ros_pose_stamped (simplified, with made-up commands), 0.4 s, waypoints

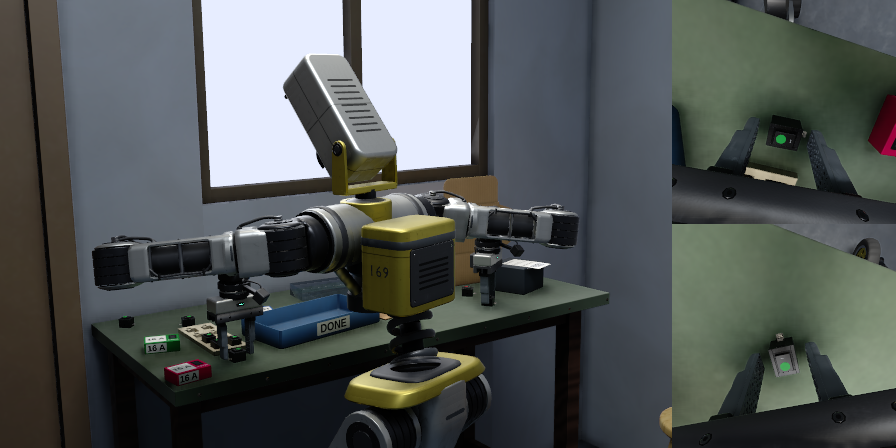R 118 -568 23, 0 0 -100, -28 96 0, 44. L 291 141 22, 0 0 -100, 20 98 0, 51. Base. Camera -998 1183 557, 68 -72 -16, -73 -68 -3
right_pose: {position: {x: 0.1182, y: -0.5682, z: 0.0229}, orientation: {x: 0.144, y: -0.990, z: 0.000, w: 0.001}}
right_gripper: {position: 0.0439}
left_pose: {position: {x: 0.2911, y: 0.1406, z: 0.0219}, orientation: {x: -0.099, y: -0.995, z: -0.002, w: 0.001}}
left_gripper: {position: 0.0509}
base: {forward: 0.0000, left: 0.0000, turn_left: 0.000}

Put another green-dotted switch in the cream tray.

right_pose: {position: {x: 0.1181, y: -0.5681, z: 0.0230}, orientation: {x: 0.144, y: -0.990, z: 0.000, w: 0.001}}
right_gripper: {position: 0.0170}
left_pose: {position: {x: 0.2910, y: 0.1406, z: 0.0229}, orientation: {x: -0.099, y: -0.995, z: -0.002, w: 0.001}}
left_gripper: {position: 0.0240}
base: {forward: -0.0001, left: 0.0000, turn_left: 0.000}
